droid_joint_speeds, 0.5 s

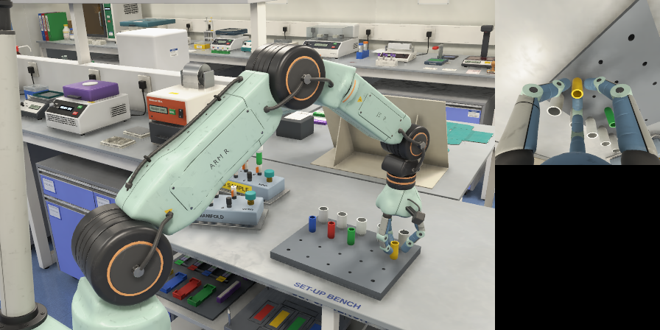R joints 21 42 77 4 54 -128, 547 -210 55, 1 1 -100, -26 97 1, 25, tips 0 -21 147, 18 10 146, -17 10 146. Torso joints 270. Base. Camera -403 -520 635, 74 56 -37, 59 -81 -4

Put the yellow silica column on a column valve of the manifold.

[0.00, 0.00, 0.00, 0.00, 0.00, 0.00, 0.91, 0.000, 0.018, 0.000, -0.013, -0.006, 0.001, 0.011, -0.005, 0.001, 0.000, 0.000, 0.000, 0.000]
